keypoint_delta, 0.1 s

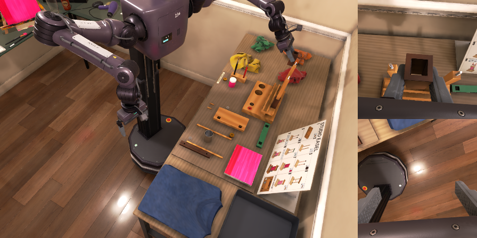R -161 852 611, 0 100 0, -70 0 -72, 110. L 650 829 1070, 60 73 -34, -49 0 -87, 31. Base. Camera 2000, 3 80 61, 100 -3 0

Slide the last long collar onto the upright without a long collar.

R500500500 L530503520517498526486498471
